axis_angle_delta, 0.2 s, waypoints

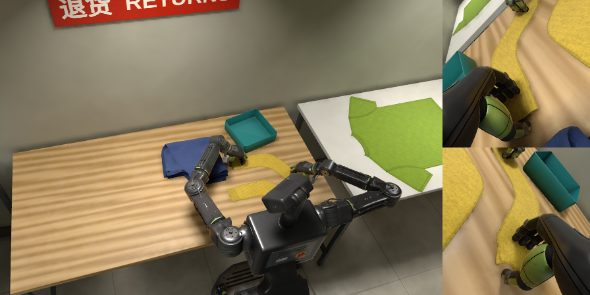R 387 -303 16, 5 2 -100, 87 50 5, 50, tips 15 14 124, 21 80 125, 4 80 125, -13 79 122, -28 81 110. L 561 -18 16, 0 -5 -100, 7 100 -5, 50, tips 15 -15 125, 21 -79 125, 4 -80 125, -13 -78 121, -28 -81 110. Base. Camera -586 576 1673, 59 -26 -77, -31 -95 8

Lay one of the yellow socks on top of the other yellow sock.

right position: 0.2 0.1 -0.1; rotation: 0.62 -0.75 -0.23 0.2; gripper: 3.2; thumb: 0.1 1.6 -0.2; index: 0.0 -0.8 -0.1; middle: 0.0 -0.4 -0.1; ring: 0.0 -0.5 0.0; little: 0.0 -0.5 0.0
left position: 0.0 -0.2 -0.3; rotation: -0.95 0.31 0.02 0.2; gripper: 3.3; thumb: 0.1 -1.4 -0.2; index: 0.0 0.7 -0.1; middle: 0.0 0.4 -0.1; ring: 0.0 0.5 0.0; little: 0.0 0.5 0.0
base: 0.0 0.0 0.0
